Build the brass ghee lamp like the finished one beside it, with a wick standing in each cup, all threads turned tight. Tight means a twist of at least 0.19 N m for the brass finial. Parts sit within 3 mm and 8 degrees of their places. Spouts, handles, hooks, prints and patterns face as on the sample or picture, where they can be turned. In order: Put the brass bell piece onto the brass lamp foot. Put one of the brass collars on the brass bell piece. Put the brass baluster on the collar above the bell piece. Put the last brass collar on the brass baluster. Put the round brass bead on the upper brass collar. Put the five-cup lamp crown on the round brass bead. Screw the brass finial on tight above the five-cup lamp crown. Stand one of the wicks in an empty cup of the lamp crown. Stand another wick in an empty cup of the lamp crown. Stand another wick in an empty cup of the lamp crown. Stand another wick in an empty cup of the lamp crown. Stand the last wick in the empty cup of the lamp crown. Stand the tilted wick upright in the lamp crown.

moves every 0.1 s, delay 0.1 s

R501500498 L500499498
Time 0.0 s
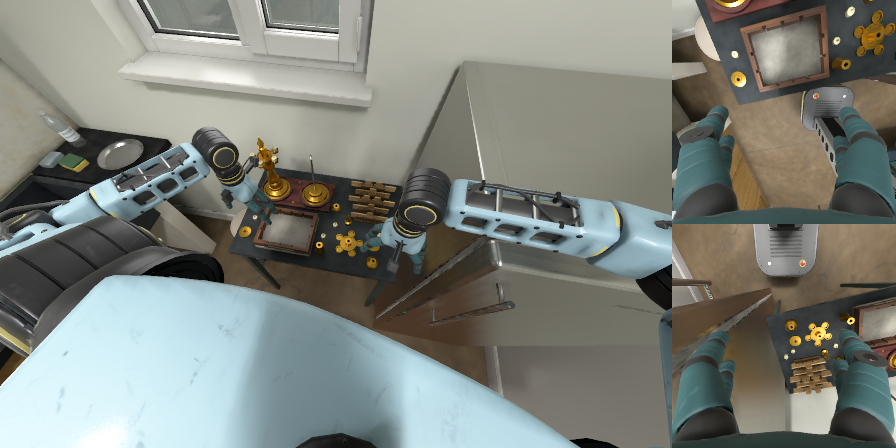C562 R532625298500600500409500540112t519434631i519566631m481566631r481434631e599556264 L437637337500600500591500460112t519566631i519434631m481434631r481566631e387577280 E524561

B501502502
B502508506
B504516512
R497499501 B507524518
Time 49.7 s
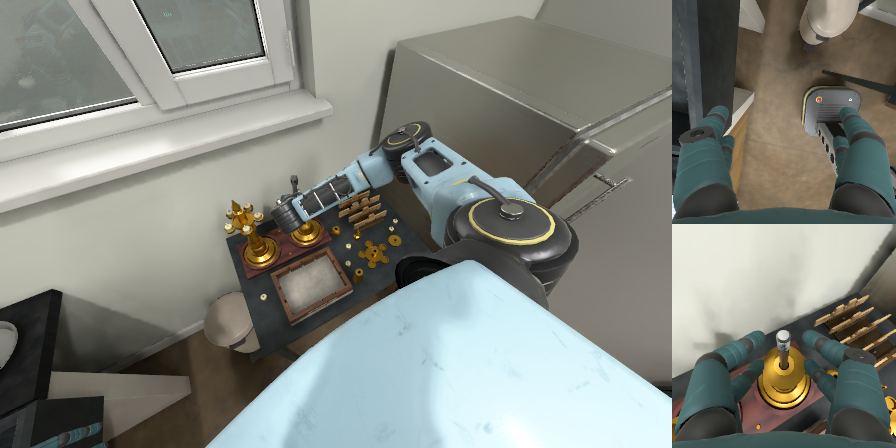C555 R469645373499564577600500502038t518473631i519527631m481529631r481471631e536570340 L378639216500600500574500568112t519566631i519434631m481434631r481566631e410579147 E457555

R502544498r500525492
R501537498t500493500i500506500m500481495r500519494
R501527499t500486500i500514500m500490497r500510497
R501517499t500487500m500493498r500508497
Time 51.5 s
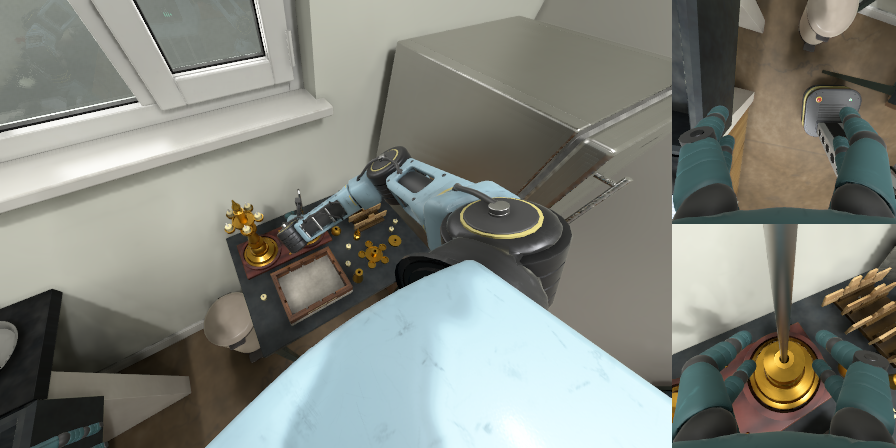C555 R470664370498564576600500502066t518459631i519541631m481541631r481459631e530580335 L378639216500600500574500568112t519566631i519434631m481434631r481566631e410579147 E457555

R503491467500501500500
R506491467500504500500t500506500i500494500m500494500r500506500
R516492464499510500500t500512500i500488500m500488500r500512500
R527491460497516500500t500512500i500488500m500488500r500512500
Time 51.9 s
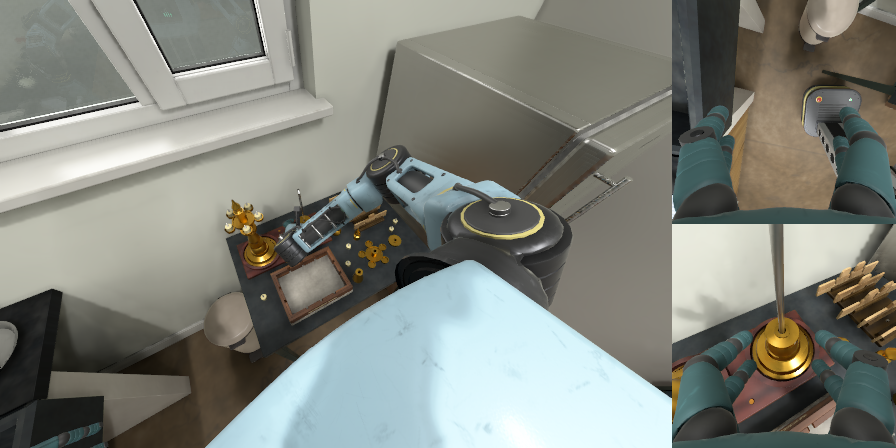C555 R471661358500564576600500499060t518462631i519538631m481539631r481462631e530580335 L378639217500600500574500568112t519566631i519434631m481434631r481566631e410579147 E457555

R541490459496523501500t500503499i500494499m500494499r500505499
R552490460495528501500t500514496i500478494m500478494r500522494
R559491462495531501500t500505499i500493499m500493499r500507499
R563493464495532501500t500515497i500480494m500479494r500521494
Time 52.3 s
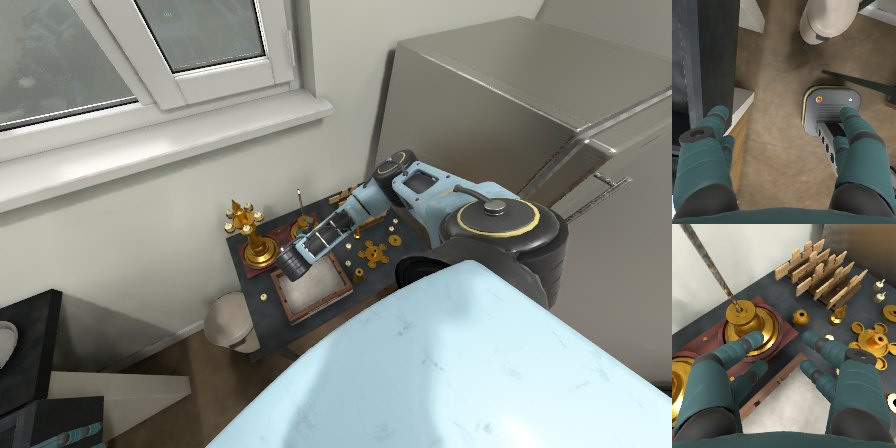C555 R486657343519569570596501472030t518476629i519522629m481522629r481478629e534582335 L378639217500600500574500568112t519566631i519434631m481434631r481566631e410579147 E457555

R564497465495531501500t500496502i500507502m500507502r500493502
R564501467496529502500i500509503m500509503
R559506470497524501500
R551511475497519501500
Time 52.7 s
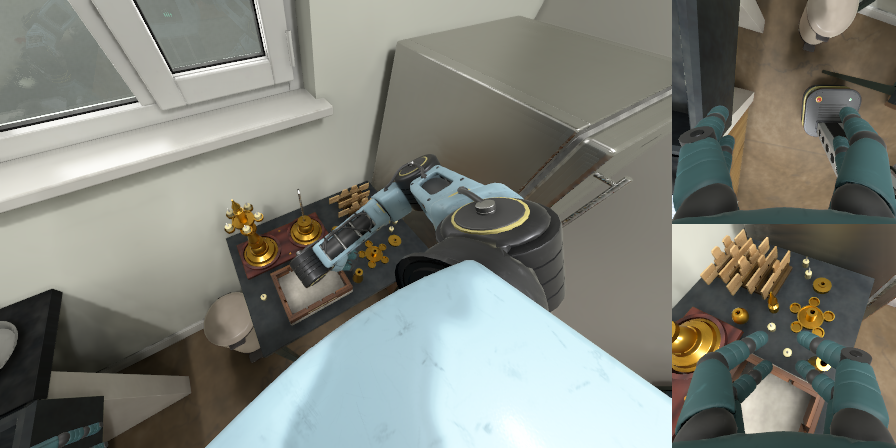C555 R505656332538573557583501444029t518476630i519521630m481521630r481479630e545584334 L378639217500600500574500568112t519566631i519434631m481434631r481566631e410579147 E457555

R536516482498512500500
R522519489m500501500
R510520495
R504518498
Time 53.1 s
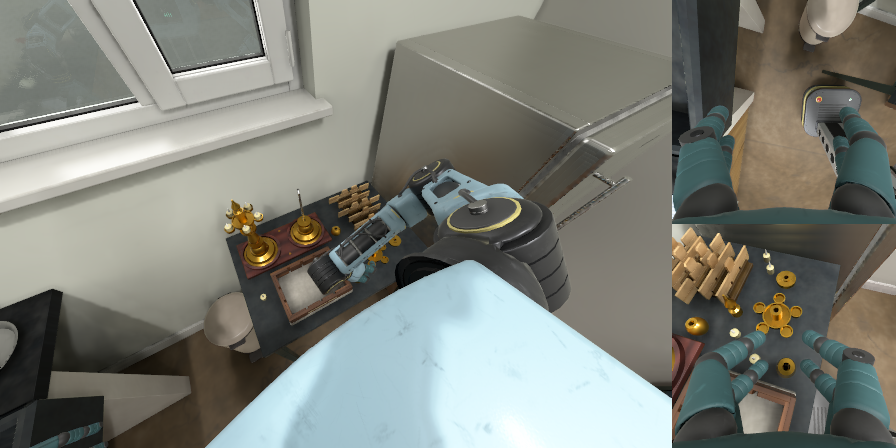C555 R519662325547574548572500430037t518473631i519527631m481527631r481474631e552585332 L377639217500600500574500568112t519566631i519434631m481434631r481566631e410579148 E457555

R501511500
hold
hold
hold
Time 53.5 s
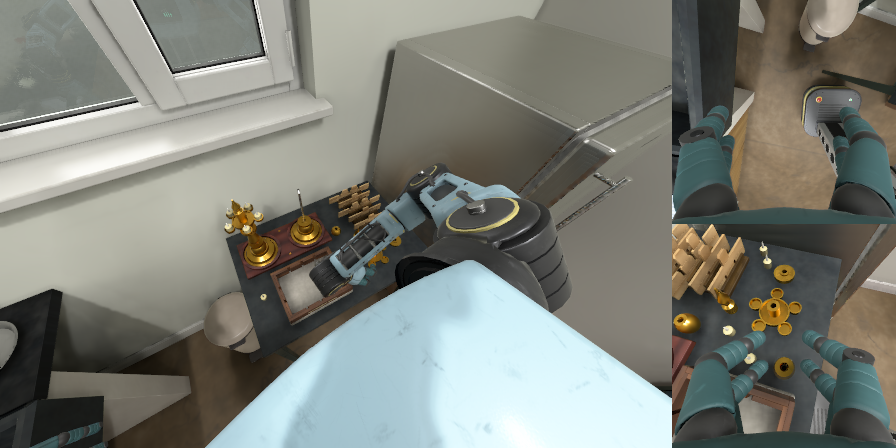C555 R520666325547574548571500430037t518473631i519527631m481527631r481473631e552587331 L377639217500600500574500568112t519566631i519434631m481434631r481566631e410579148 E457555

R501503499
R500507499
R500513499
R500517499500499501500t500506500i500494500m500494500r500505500
R501516499t500512500i500488500m500488500r500511500
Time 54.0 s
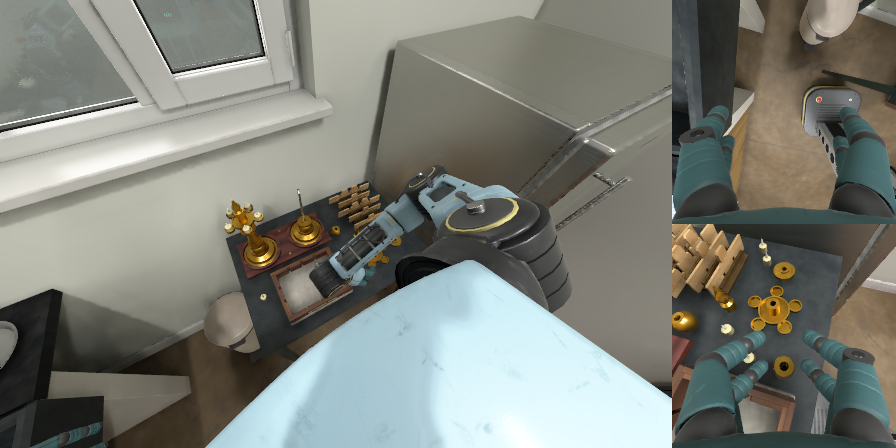C555 R519668325547574548571500430037t518473631i519527631m481527631r481473631e551588330 L377639217500600500574500568112t519566631i519434631m481434631r481566631e410579148 E457555

R501512499t500512500i500488500m500488500r500511500
R501507499t500501500i500498499m500498499r500502500
Rt500503499i500494498m500493498r500505499
Rt500506498i500490496m500489496r500510497
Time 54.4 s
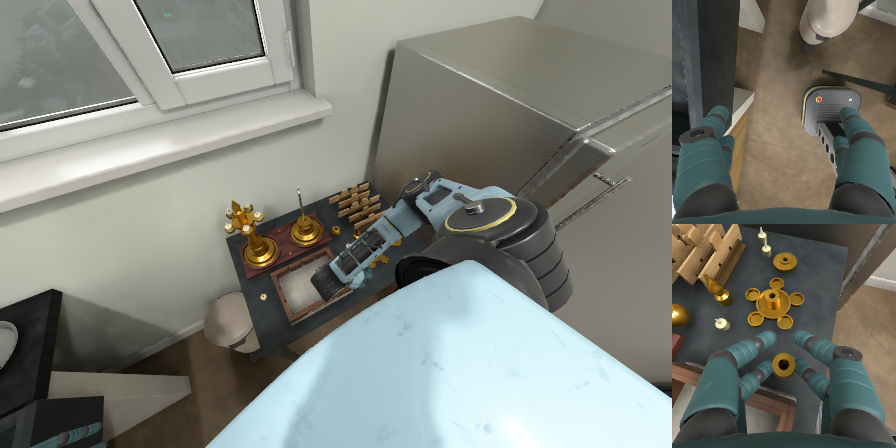C555 R519673324546574548572500431016t518484631i519516631m481517631r481482631e550590329 L377639217500600500574500568112t519566631i519434631m481434631r481566631e410579148 E457555

Rt500508497i500488496m500487496r500512496
hold
Rm500488496r500511496
hold
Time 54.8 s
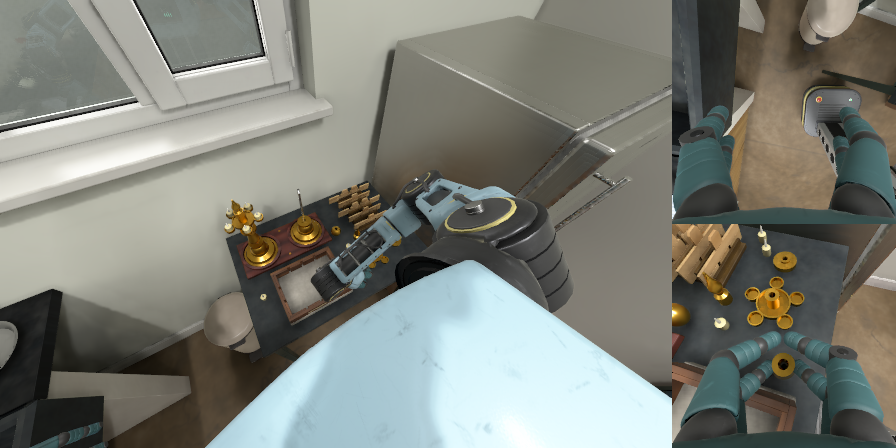C555 R519673324546575548572500431000t518490628i519507627m481516631r481483631e550590329 L377639217500600500574500568112t519566631i519434631m481434631r481566631e410579148 E457555

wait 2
R501495500
R501490500
R500484501
R498480502
